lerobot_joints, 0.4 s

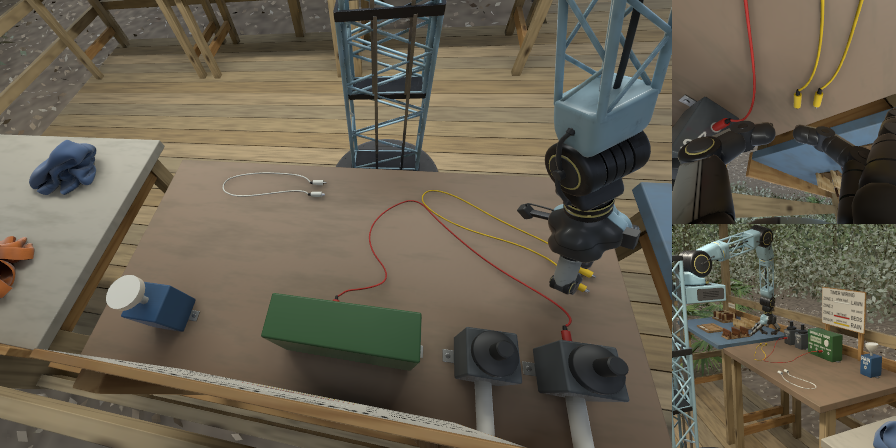R joints -15 68 16 95 -7 -2 -116, 710 401 92, 22 35 -91, -79 61 4, 20, tips 0 -23 158, 30 125 157, 0 21 160, -30 125 157. Torso joints 812. Camera 967 37 698, -48 -17 -86, -13 98 -13
{"j1.pos": -15.2, "j2.pos": 68.5, "j3.pos": 15.9, "j4.pos": 94.8, "j5.pos": -7.5, "j6.pos": -2.1, "j7.pos": -115.9, "grip.pos": 13, "thumb_x.pos": 0.0, "thumb_y.pos": -22.6, "thumb_z.pos": 158.0, "index_x.pos": 30.3, "index_y.pos": 124.8, "index_z.pos": 157.0, "middle_x.pos": 0.0, "middle_y.pos": 21.1, "middle_z.pos": 160.2, "ring_x.pos": -30.3, "ring_y.pos": 124.9, "ring_z.pos": 156.9, "t1.pos": 812.3}

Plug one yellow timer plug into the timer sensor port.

{"j1.pos": -8.4, "j2.pos": 73.6, "j3.pos": 23.6, "j4.pos": 92.1, "j5.pos": -18.8, "j6.pos": 3.0, "j7.pos": -125.8, "grip.pos": 13, "thumb_x.pos": 0.0, "thumb_y.pos": -23.3, "thumb_z.pos": 158.2, "index_x.pos": 30.3, "index_y.pos": 124.2, "index_z.pos": 156.8, "middle_x.pos": 0.0, "middle_y.pos": 21.1, "middle_z.pos": 160.1, "ring_x.pos": -30.3, "ring_y.pos": 124.5, "ring_z.pos": 157.2, "t1.pos": 812.4}
